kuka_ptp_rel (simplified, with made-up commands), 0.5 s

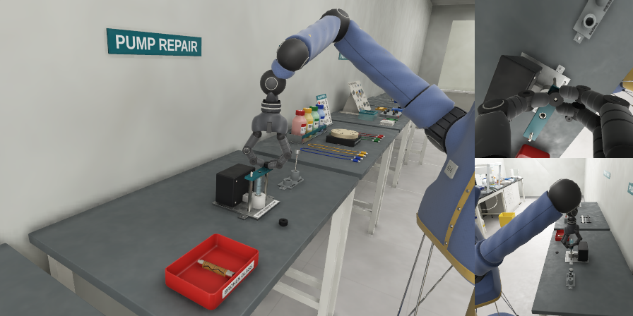R joints 132 26 -119 111 -69 32 -6, 695 -84 946, 0 0 -100, -100 4 0, 12, tips 0 -18 158, 15 17 159, -15 14 159. Torso joints 465. Camera 715 891 1289, 7 -95 -31, -99 -9 4

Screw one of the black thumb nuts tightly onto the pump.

PTP_REL {A1 -1.07, A2 0.72, A3 1.67, A4 0.29, A5 -1.76, A6 -0.80, A7 50.23}
GRIP(0.0)
SET_torso({t1 1.3})
